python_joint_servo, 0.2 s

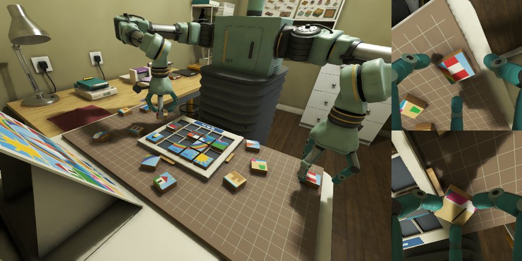R joints 94 36 -101 119 -121 98 9, 418 -141 62, -1 -1 -100, -72 -70 2, 44, tips 0 -28 134, 28 14 134, -28 14 134. L joints 72 79 -78 122 -128 105 105, 364 398 53, 0 -2 -100, -9 100 -2, 80, tips 0 48 147, 41 -24 146, -42 -24 147. Torso joints 305. Base. Camera 845 359 377, -68 -52 -52, -63 78 4
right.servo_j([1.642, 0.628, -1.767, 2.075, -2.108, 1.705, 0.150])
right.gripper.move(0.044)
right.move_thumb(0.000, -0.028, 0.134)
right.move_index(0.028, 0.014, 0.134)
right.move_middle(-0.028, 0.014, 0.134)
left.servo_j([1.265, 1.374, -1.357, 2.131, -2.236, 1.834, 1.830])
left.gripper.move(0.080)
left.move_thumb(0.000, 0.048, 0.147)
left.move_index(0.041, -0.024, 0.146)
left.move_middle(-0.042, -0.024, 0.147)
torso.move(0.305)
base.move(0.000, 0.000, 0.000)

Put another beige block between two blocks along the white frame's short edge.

right.servo_j([1.662, 0.450, -1.744, 2.056, -2.078, 1.716, 0.096])
right.gripper.move(0.028)
right.move_thumb(0.000, -0.024, 0.132)
right.move_index(0.015, 0.010, 0.129)
right.move_middle(-0.016, 0.010, 0.129)
left.servo_j([1.262, 1.374, -1.358, 2.130, -2.236, 1.830, 1.829])
left.move_thumb(0.000, 0.048, 0.146)
left.move_index(0.041, -0.024, 0.147)
